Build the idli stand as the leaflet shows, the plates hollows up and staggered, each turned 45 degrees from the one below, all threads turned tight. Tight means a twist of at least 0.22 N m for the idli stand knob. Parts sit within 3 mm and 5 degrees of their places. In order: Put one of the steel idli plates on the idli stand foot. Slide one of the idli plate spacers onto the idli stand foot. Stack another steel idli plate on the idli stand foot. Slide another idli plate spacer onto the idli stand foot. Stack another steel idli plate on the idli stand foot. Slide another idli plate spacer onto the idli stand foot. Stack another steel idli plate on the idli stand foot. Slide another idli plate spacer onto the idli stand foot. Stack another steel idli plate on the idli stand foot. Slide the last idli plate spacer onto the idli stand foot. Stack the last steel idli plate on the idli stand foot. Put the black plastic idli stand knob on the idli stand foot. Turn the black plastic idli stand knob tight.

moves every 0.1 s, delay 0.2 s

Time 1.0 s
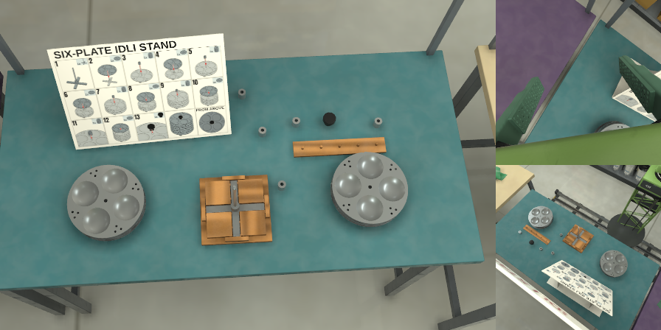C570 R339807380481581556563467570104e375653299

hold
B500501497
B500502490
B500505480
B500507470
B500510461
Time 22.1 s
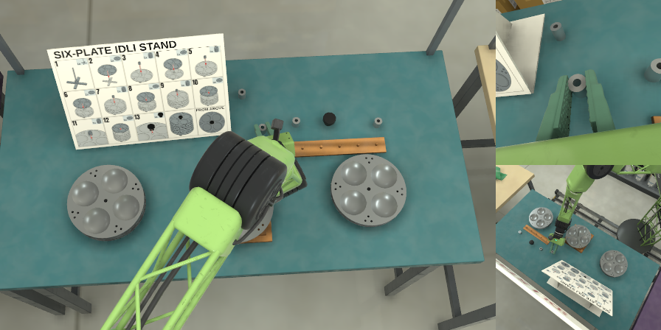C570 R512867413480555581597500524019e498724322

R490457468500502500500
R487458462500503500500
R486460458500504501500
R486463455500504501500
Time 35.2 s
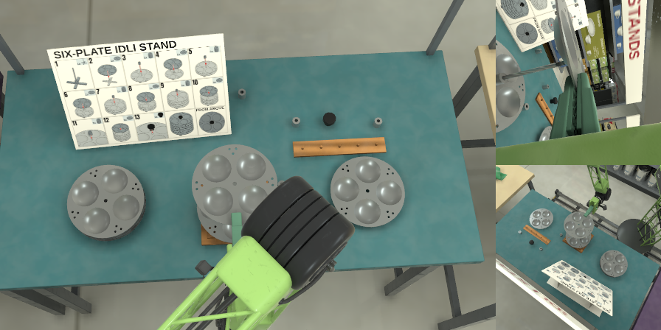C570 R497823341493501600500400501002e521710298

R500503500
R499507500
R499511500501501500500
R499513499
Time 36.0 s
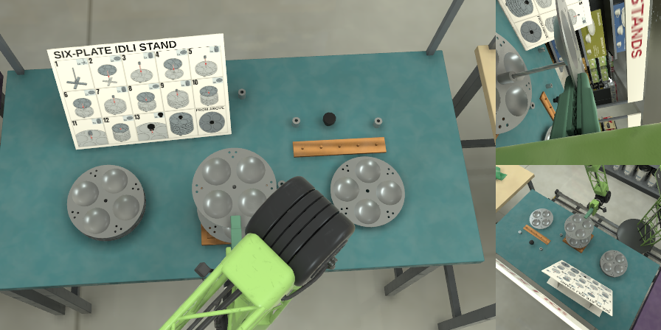C570 R497829341494499600500400499002e523719300

hold
R500505500
hold
hold
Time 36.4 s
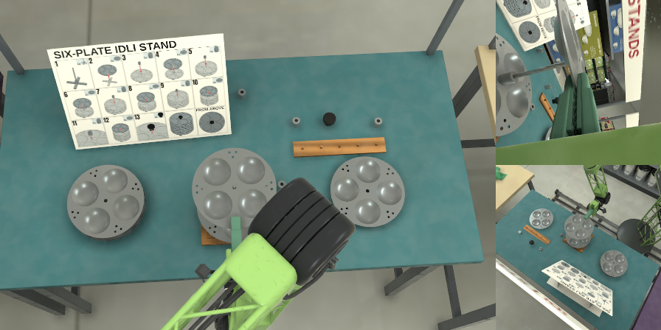C570 R497829341494496600500400496002e523721301

R500501500
R500498500
R499496499
R499496499
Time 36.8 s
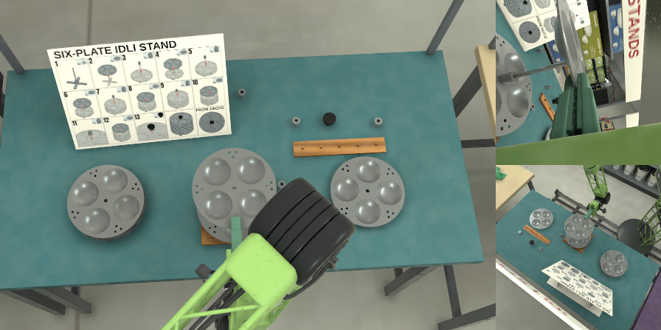C570 R497829341494497600500400497002e523720300

R500500499
R500505500
R500506500
R500506500
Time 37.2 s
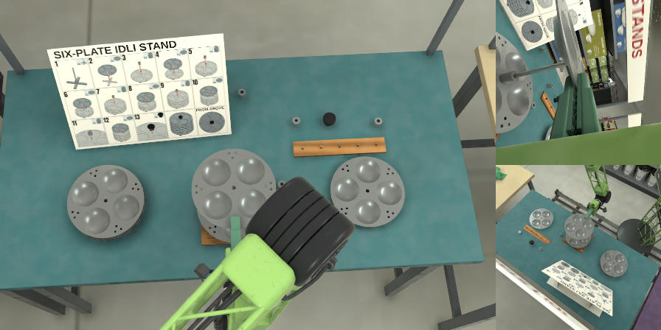C570 R496829341494499600500400499002e523719300

hold
hold
hold
R500501500
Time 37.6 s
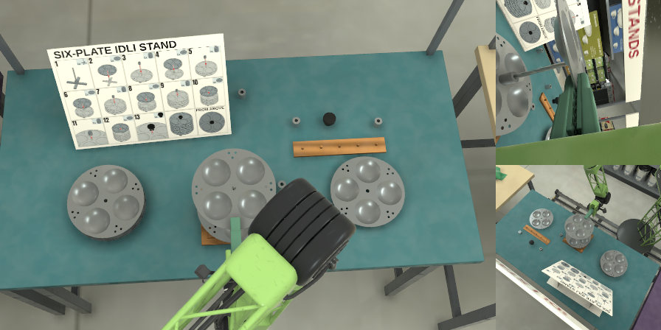C570 R496829341494496600500400496002e523721301

R500498500
R500497501
R501496503
R501500503
R500504501
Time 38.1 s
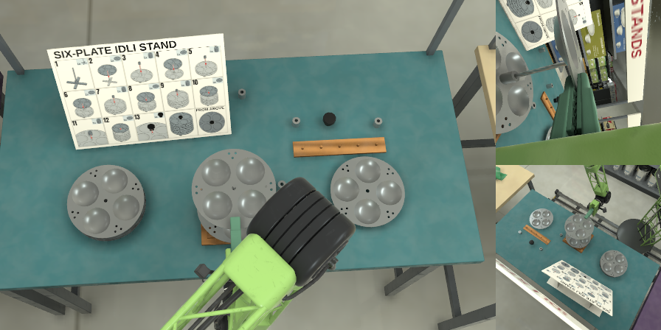C570 R496829341494500600500400500002e522717300

R500506500
R500504500
R500502500
hold
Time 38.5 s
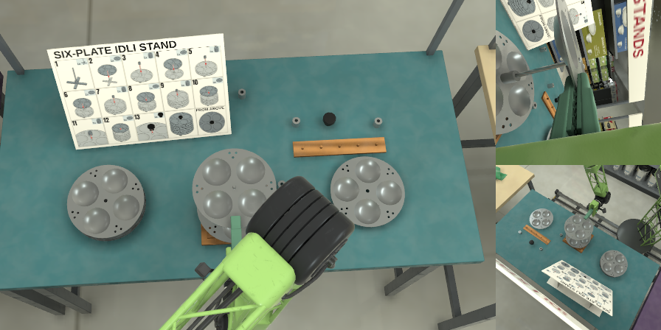C570 R497830341494500600500400500002e523719301

hold
hold
R500507500
R500515500
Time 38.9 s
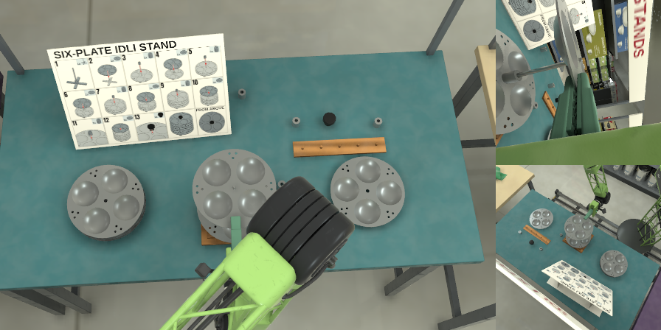C570 R497831341494500600500400500002e523720301

R500527500
R500537500
R500543500
R500542500
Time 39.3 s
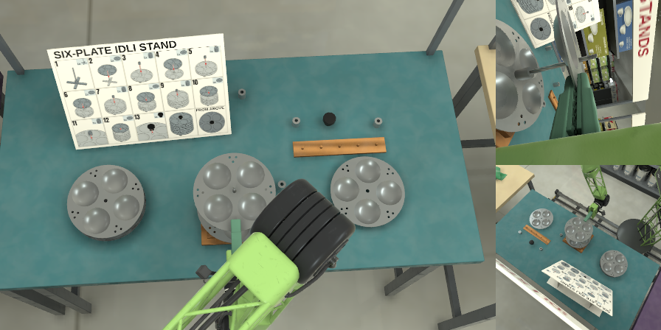C570 R497842341494500600500400500002e525732304

R500535500
R500526500
R500515500
R500508500
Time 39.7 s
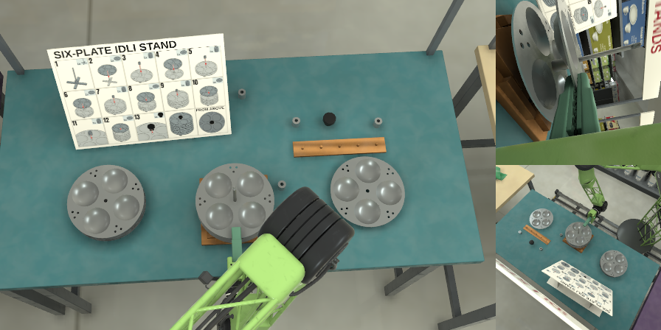C570 R497857342494499600500400499002e528748306

hold
R500500499500500500510
R500498498
R500498498
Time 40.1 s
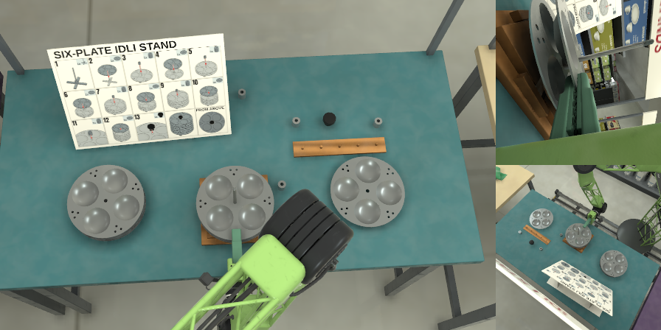C570 R497859341494500600500400500009e528751306

hold
R500499499
hold
hold
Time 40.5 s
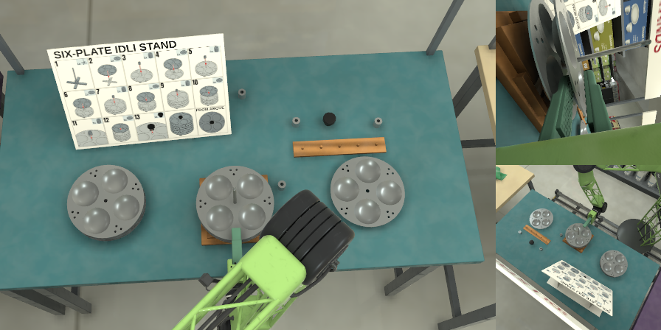C570 R497858341494500600500400500016e528750306

R500500497
R500500492
R501500484
R502499479499500501500
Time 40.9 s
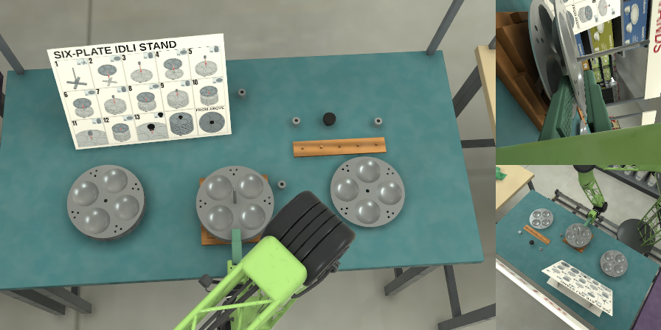C570 R497858339494500600500400500016e530751305

R504494479498499504500
R505488483496497508518
R508482494493496513500
R512478506490495519500
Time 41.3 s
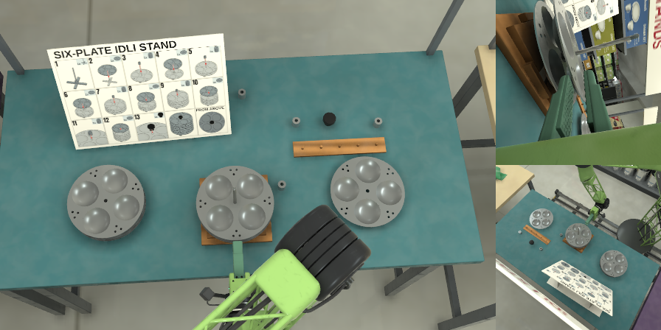C570 R498856331492502600506400503018e536747297

R515479520487496523500
R518483530485498524500
R520490539485500524500
R522496543485502524500
